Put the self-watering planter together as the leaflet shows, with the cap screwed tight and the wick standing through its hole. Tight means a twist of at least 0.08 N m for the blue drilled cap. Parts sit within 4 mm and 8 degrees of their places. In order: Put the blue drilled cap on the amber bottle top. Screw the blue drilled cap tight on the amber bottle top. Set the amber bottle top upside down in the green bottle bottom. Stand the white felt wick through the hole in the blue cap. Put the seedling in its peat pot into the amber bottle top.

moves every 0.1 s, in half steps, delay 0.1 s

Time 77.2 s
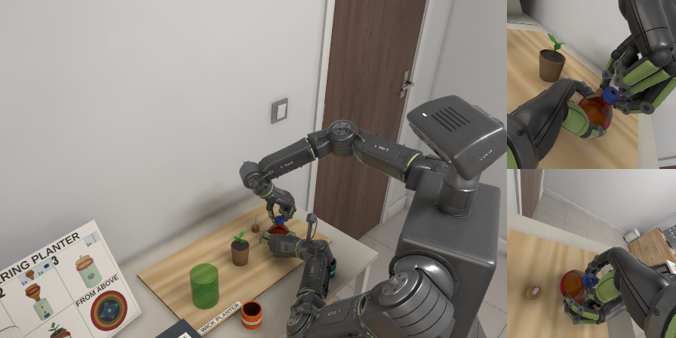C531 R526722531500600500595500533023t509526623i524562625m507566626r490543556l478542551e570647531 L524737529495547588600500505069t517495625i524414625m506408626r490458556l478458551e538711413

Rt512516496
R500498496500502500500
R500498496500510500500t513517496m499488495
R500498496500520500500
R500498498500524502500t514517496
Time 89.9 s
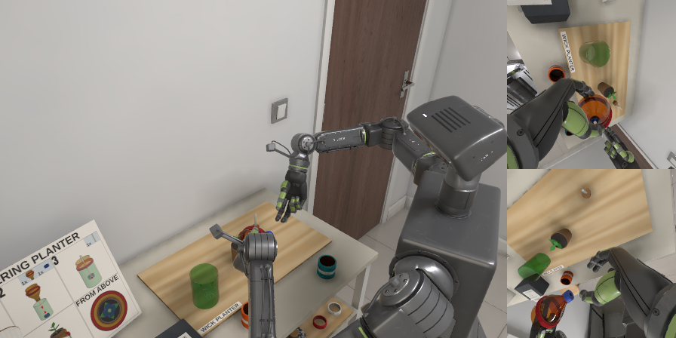C531 R523699509467541415513591538048t515515624i524578625m506578626r490540566l479539560e610652553 L499692466515529595542412520066t515492624i524412626m507410626r490458556l478458551e512696363

R481506534532480501500e463480491 L466492499477508528500
R481506534532480501500e465484491 L468492499477508528500
R481508532530480501500e465486489 L468494499477508528500
R479506532530480501500 L468492499477508528500
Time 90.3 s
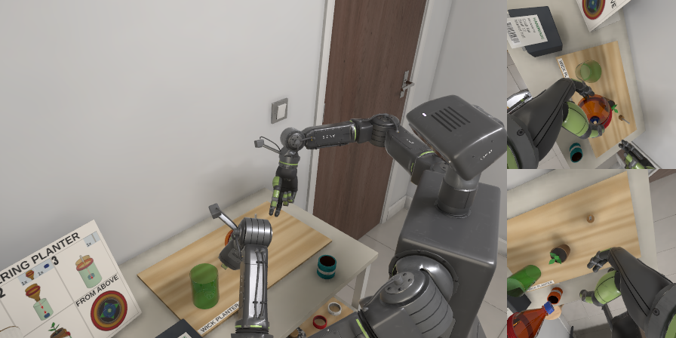C531 R518701517479560423505580560048t515515624i524578625m506578626r490540566l479539560e603648551 L491691465513547587561427531066t515492624i524412626m507410626r490458556l478458551e507689367

R481510532532480499500 L468496499478508526500
R481506532532478501500 L468492499477508528500
R483512533532478501500 L468496499477508528500
R481510532530480501500 L468496499479508528500e487470515
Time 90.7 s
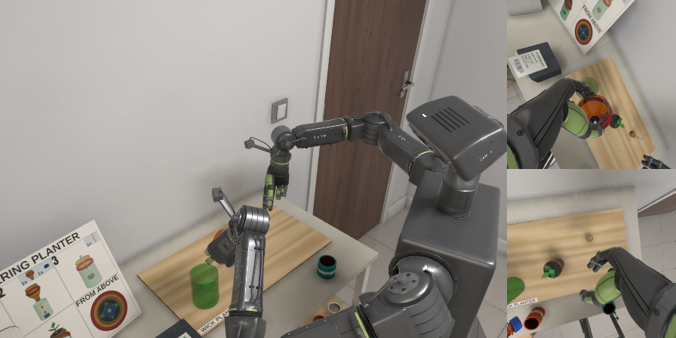C531 R514705526492578438492561579048t515515624i524578625m506578626r490540566l479539560e596646549 L482691465505566575578450538066t515492624i524412626m507410626r490458556l478458551e503683371

R481512530530480501500 L468496501479508528500e487472513
R481512530532480501500 L468496499477508528500e489474515
R483514531532480501500 L470500499477508528500e493482515
R483514529532480503500 L470502501477508528500e493482513
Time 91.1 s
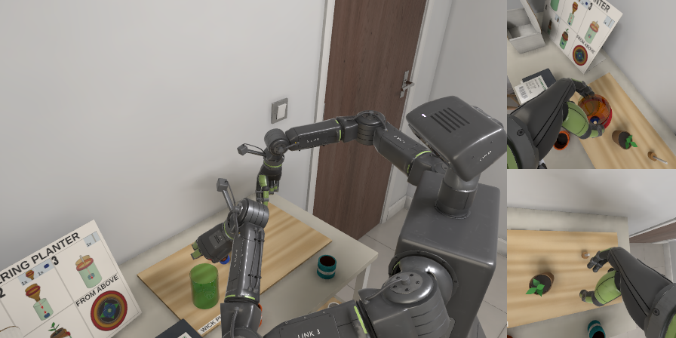C531 R510709534501591458479542588048t515515624i524578625m506578626r490540566l479539560e591644546 L474691465494577563589475539066t515492624i524412626m507410626r490458556l478458551e501678374

R484518527530480501500 L474504502480506526500
R484520527530478501500 L476506500482506524500
R486522527530478501500 L484508499486506519500
R488526523532480501500 L492508499491504513500
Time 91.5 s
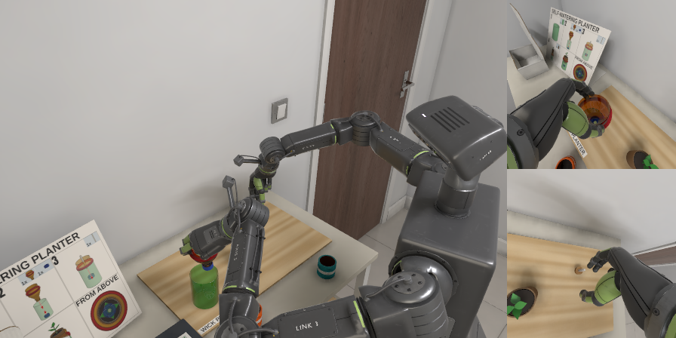C531 R507713541505597476466524591048t515515624i524578625m506578626r490540566l479539560e587645544 L469693465484583553593495537066t515492624i524412626m507410626r490458556l478458551e500675375

R490528519530480503500 L498502500495502508500
R493530513528482503500
R495524506522486500500
R498516502514490499500 L502498498
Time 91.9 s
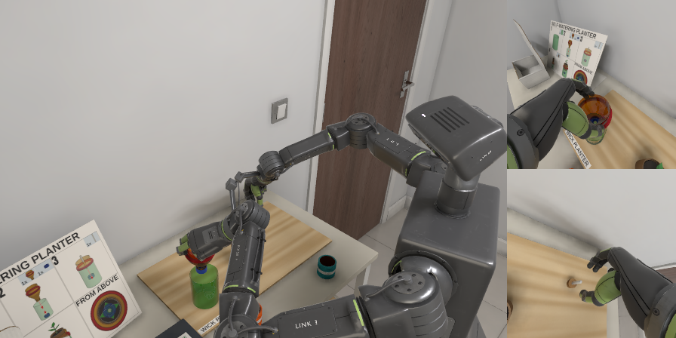C531 R504720545506600499453504588048t515515624i524578625m506578626r490540566l479539560e585647543 L468694465480584551593500536066t515492624i524412626m507410626r490458556l478458551e500675376

R500506500508496501500
hold
hold
hold
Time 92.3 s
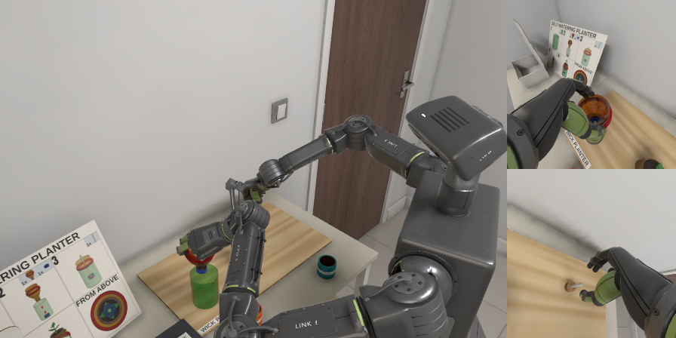C531 R504722546506600504450500587048t515515624i524578625m506578626r490540566l479539560e584647543 L468694465481584551593500536066t515492624i524412626m507410626r490458556l478458551e500675376

hold
hold
R504498500 L502498496
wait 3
Rt500499500i499501501m500499499
Rt500494501i498508502m499489495
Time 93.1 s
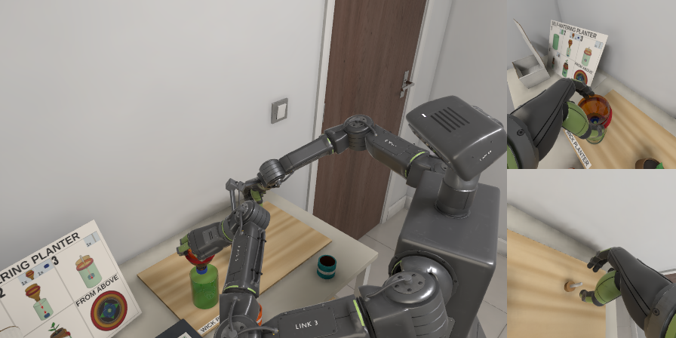C531 R504722546506600504450500587048t515515624i524579625m506578625r490540566l479539560e585647543 L468694465481584551593500536066t515492624i524412626m507410626r490458556l478458551e500675375

Rt500484501i495518501m499474480
Rt500477499i493520499m500469461
Rt500479498i494518497m501478457
Ri496510497
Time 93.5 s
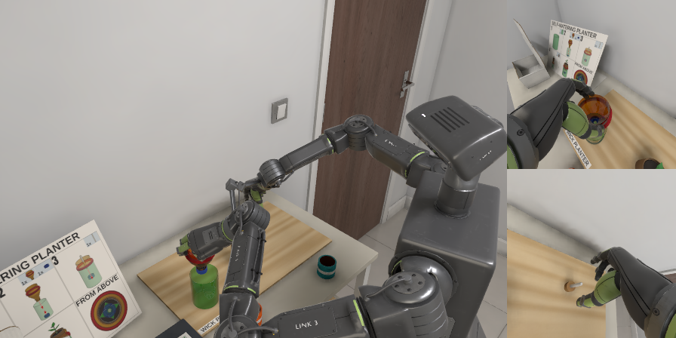C531 R504722546506600504450500587065t515493624i517601625m506545587r490540566l479539560e585647543 L468694465481584551593500536066t515492624i524412626m507410626r490458556l478458551e500675375

Rm501499489
Rm500500496
hold
hold
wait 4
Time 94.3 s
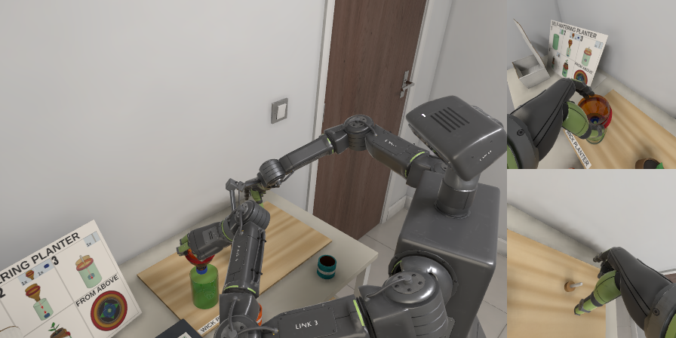C531 R504722546506600504450500587071t515488623i515604624m506544574r490540566l479539560e585647543 L468694465481584551593500536066t515492624i524412626m507410626r490458556l478458551e500675375

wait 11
Rt500511501i500495501 L504506498498500500500
Rt500517501i500488501 L506514501496500502500
Rt500515501i500488501 L508528503494500503500
Rt500513500 L510540503494500503500
Rt500514500i500492499 L510548501494500503500e506516505
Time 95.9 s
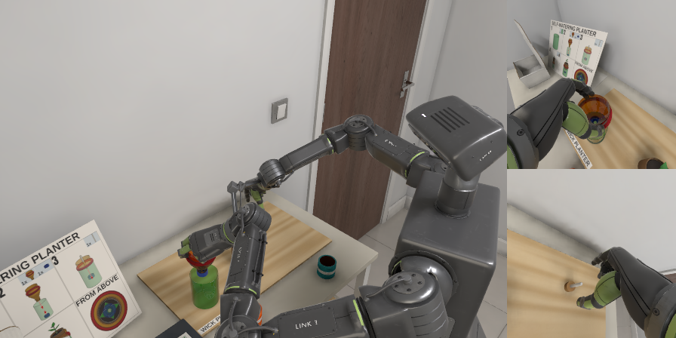C531 R504722546506600504450500587049t515504624i515591626m506544574r490540566l479539560e585647543 L469699465479585548593502536066t515492624i524412626m507410626r490458556l478458551e501678377

Rt500513500i500491499 L506548499496500504500e506514501
Rt500512500i500490500 L502546498
Rt500509500i500488500 L502538498
Rt500508500i500488500 L502526498
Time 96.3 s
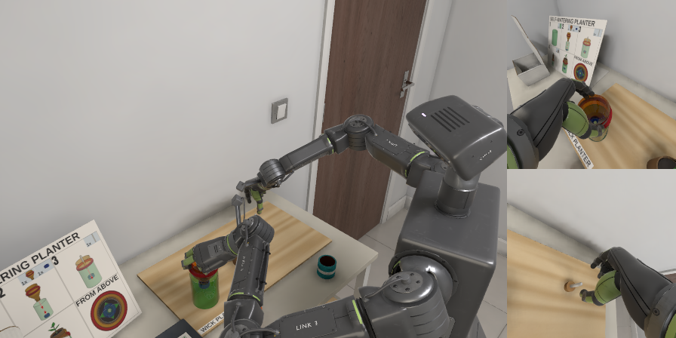C531 R504722546506600504450500587028t515519624i515581625m506544574r490540566l479539560e585647543 L469709465478586546593505536066t515492624i524412626m507410626r490458556l478458551e502682376

Rt500508500i500488500 L502518498
Rt500501500i500497500 L502510498
Rt501507498i501492498m500500498r500501498l500501498 L502506498
Rt500500499i500498500m500499500r500501500l501500500
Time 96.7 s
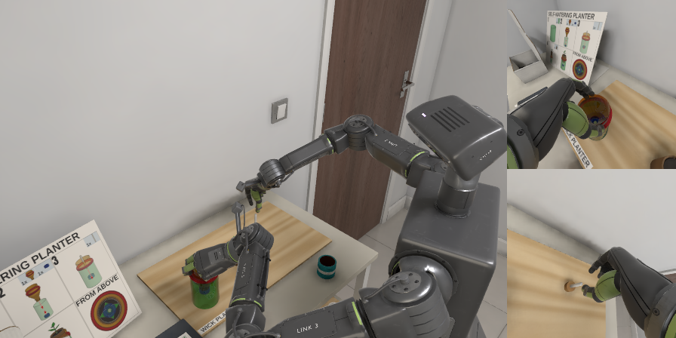C531 R504722546506600504450500587016t515526624i516569626m506544574r490540566l479539560e585647543 L469713465478586546593505535066t515492624i524412626m507410626r490458556l478458551e503683376

Rt500506499i500492499m500500499r500500499l500500499
Rt500500501i499500501m500500501r500500501l500500501
Rt500503500i500497499
Rt500497501i500502501 Lt499492500i500504500m499505499
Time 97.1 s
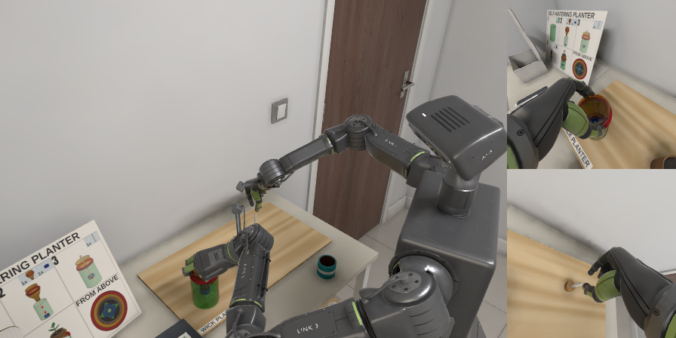C531 R504722546506600504450500587009t515530624i516564625m506543574r490540566l479539559e584647543 L469714465478586546593505536066t515492624i524412626m507411626r490458556l478458551e503683376

R502500496t500499500i500501500 Lt500497500i500501500m500502500
R507504495i499501501 Lt500501500i500499500m500499500
R509512493i499500500 Lt500503500i500497500m500496500
R509518493 Lt500505500i500495500m500494500
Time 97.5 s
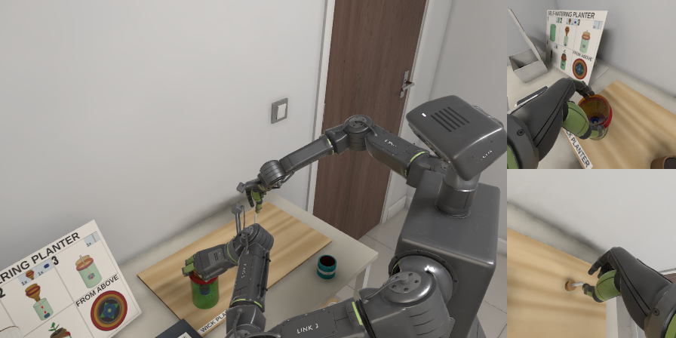C531 R505723545506600504450500587011t515529624i515565626m506543574r490540566l479539560e585648543 L469714465478586546593505536069t515494624i524410626m507409626r490458556l478458551e503683376

R505522494 Lt500510500i500492500m500492500r500500503l500501504
R502522496t500503501i501495500 Lt500507500i500496500m500498500r500501504l500501503
R502518498 Lr500502507l501502506
R502512498t500504500i501494500 L502496498t500505500i500496500m500497500r500500504l500500503
